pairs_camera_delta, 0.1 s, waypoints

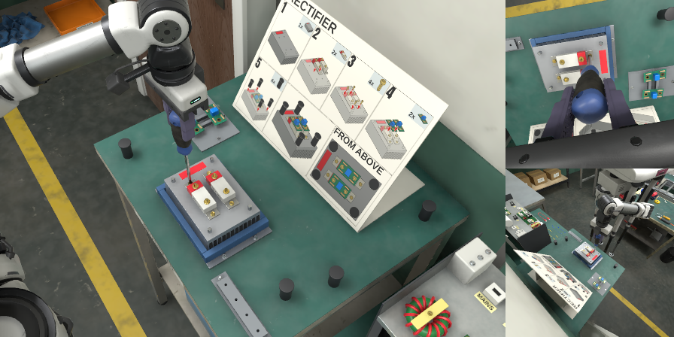R -120 -72 888, -1 59 81, -62 -64 46, 33. Base. Camera 906, 0 -60 -80

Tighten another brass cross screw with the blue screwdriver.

position x=+0 y=-3 z=-6 rotation rx=-1.0 ry=-2.5 rz=-3.6 grip=-9 | base forward=+0 left=+0 turn_left=+0.0
